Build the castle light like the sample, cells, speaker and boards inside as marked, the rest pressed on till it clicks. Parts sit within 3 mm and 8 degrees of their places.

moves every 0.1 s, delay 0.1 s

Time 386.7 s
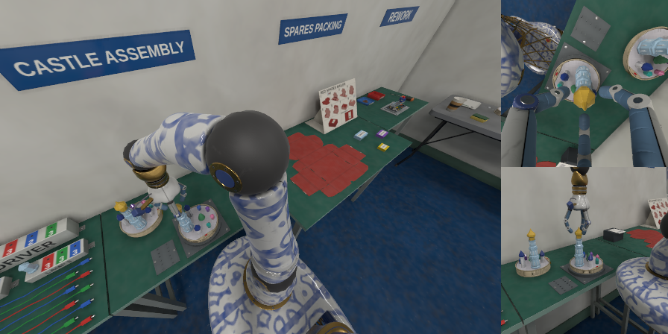C547 R433632325497600502443497582051t500466646i529516647m471517647e499535286

R504479502499499501500t500504500
R516472511498497502500t500504500i495497500m504498500
R528474521497495503500t500504500i495497500m505498500
R532500525496494505500t500504500i495497500m505498500
R529531524495494506500t500504500i495497500m504497500
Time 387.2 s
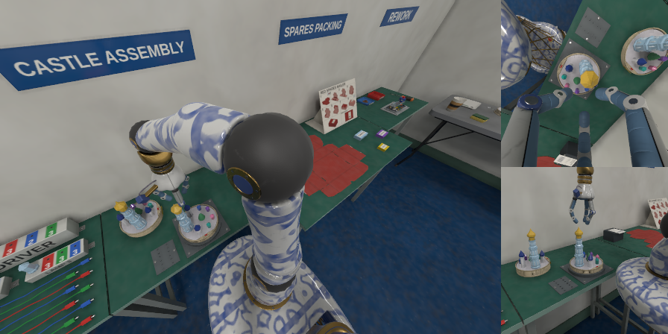C547 R440621330494600499439497579039t500472646i523513647m476514647e505533283

R518550516495494505500t500504500i495497500m504497500
R508557507496494505500t500504500i495497500m504497500
R500557501497495505500t500504501i495497500m505497500
R496552498498496504500t500504501i495497500m505497500
R495539496t500505500i495497500m505497500
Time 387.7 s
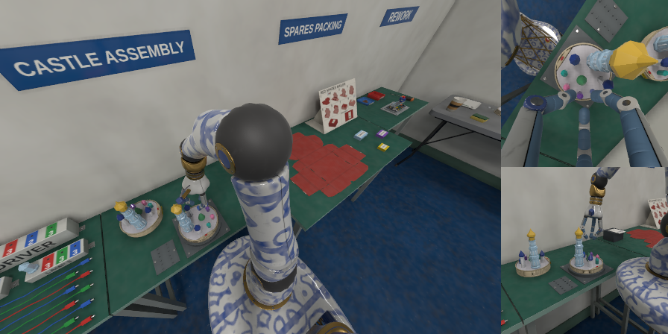C547 R448647337484598489431497572024t500478646i516509647m483510647e499536293

R496525496t500506500i495497500m505497500
R498512498t500506500i495497500m505497500
Rt500505500m505498500
Rt500506500
Rt500507497i492495495m509495495
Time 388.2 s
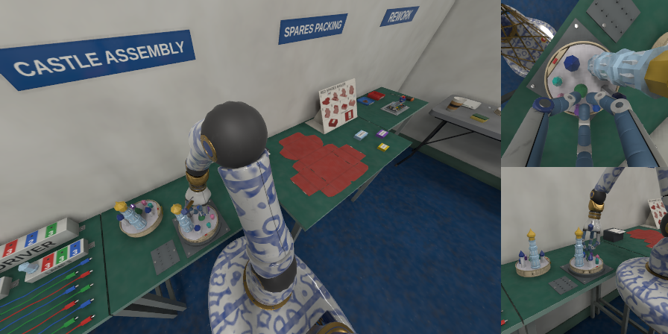C547 R446659335483598488430496571008t500486647i509506647m489506647e494539300

Rt500502500i500500499m501499500
Rm499500500
Rt500499501
Ri501501501
R500501500
R500507499
